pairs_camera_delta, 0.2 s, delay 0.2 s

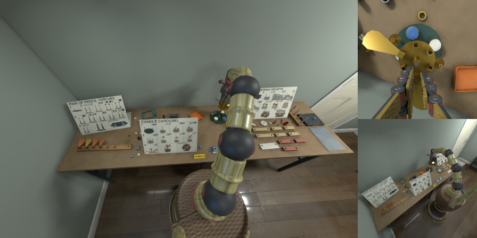R 379 -151 1060, 0 58 81, -85 43 -30, 11. Base. Camera 938, 0 -61 -79

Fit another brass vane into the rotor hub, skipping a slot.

position x=+0 y=-1 z=+1 rotation rx=-0.1 ry=+0.0 rz=+0.0 grip=+15 | base forward=+0 left=+0 turn_left=+0.0
